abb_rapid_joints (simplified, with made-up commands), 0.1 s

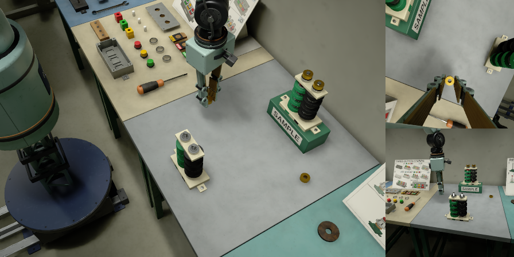R joints 34 45 120 1 14 -138, 582 -368 98, 1 0 -100, -97 -24 -1, 29. Torso joints 227. Camera 159 -1014 970, 29 52 -81, 87 -49 0
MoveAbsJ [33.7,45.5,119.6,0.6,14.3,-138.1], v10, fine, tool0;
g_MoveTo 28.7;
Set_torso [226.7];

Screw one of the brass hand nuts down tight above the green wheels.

MoveAbsJ [37.2,42.0,120.5,0.4,17.4,-143.2], v300, fine, tool0;
g_MoveTo 19.7;
